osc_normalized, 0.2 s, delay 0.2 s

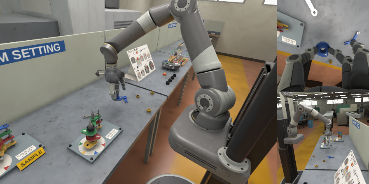R 574 18 997, -10 -7 -99, 46 -89 1, 31, tips 0 -28 175, 30 95 176, 0 27 179, -30 95 176. Base. Camera 37 608 1482, 47 -73 -50, -81 -58 9

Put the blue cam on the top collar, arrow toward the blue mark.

[-0.104, 0.296, 0.106, 0.010, 0.004, -0.385, 0.79, 0.000, 0.000, 0.000, 0.000, 0.000, 0.000, 0.000, 0.000, 0.000, 0.000, 0.000, 0.000, 0.000, 0.000, 0.000]
